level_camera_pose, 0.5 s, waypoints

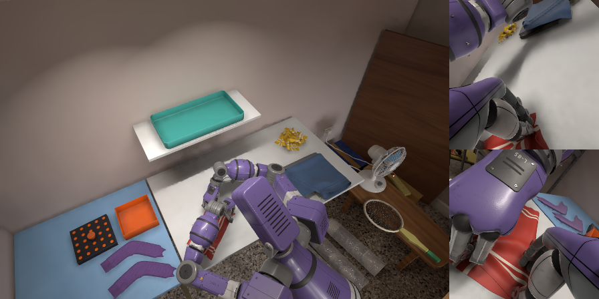R -107 1312 785, -1 100 0, -54 0 -84, 34, tips 15 22 124, 21 71 125, 4 71 125, -13 72 122. L -16 1312 734, -1 100 1, -51 0 -86, 0, tips 16 -42 125, 22 -53 126, 6 -51 126, -13 -47 121. Base. Camera 1329, -3 74 67, 100 3 0
R473828446499600500446500416034t500500500i500500500m500500500r500500500 L496828433499600501449500414000t500500500i500500500m500500500r500500500 B500500500

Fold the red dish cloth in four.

R473829446499600500446499416032t500502500 L496829433499600501449500414000t504461478i497524488m499513493r500499500
